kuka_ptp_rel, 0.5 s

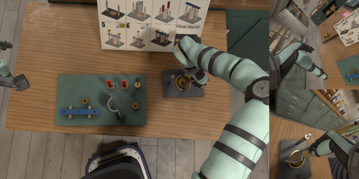R joints 87 76 -119 91 -106 96 -33, 370 -467 972, 8 4 -100, -89 -45 -9, 0, tips 13 32 104, 18 41 105, 4 43 104. L joints 128 49 -87 95 123 -95 103, 468 30 1350, 0 0 -100, -100 0 0, 81, tips 13 10 103, 18 -89 104, 3 -90 105. Torso joints 358. Base. Camera 226 -174 1829, 21 -7 -98, -32 -95 0

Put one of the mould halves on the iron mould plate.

R: PTP_REL {A1 -1.70, A2 -1.36, A3 0.33, A4 -1.68, A5 0.54, A6 -1.08, A7 0.31}
R: GRIP(0.6)
L: PTP_REL {A1 -0.16, A2 -0.34, A3 -0.01, A4 -0.52, A5 -0.07, A6 0.02, A7 -0.24}
